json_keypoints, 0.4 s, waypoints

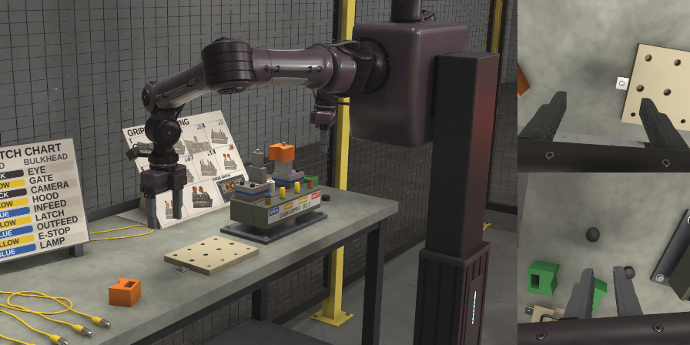R 451 -294 161, 1 0 -100, -41 91 0, 20. L 419 433 124, 0 0 -100, 7 -100 0, 76. Base. Camera -726 1569 657, 59 -77 -25, -79 -61 1
{"right": {"points": [449.8, -294.6, 281.4, 459.1, -312.5, 161.4, 442.9, -276.2, 161.3]}, "left": {"points": [419.2, 433.1, 243.8, 422.1, 384.5, 123.9, 415.8, 480.8, 123.6]}, "base": [0.0, 0.0, 0.000]}

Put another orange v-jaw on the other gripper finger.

{"right": {"points": [449.8, -294.3, 281.3, 459.1, -312.3, 161.4, 442.8, -276.0, 161.3]}, "left": {"points": [373.3, 581.3, 190.7, 393.9, 537.7, 70.6, 352.9, 625.1, 70.7]}}
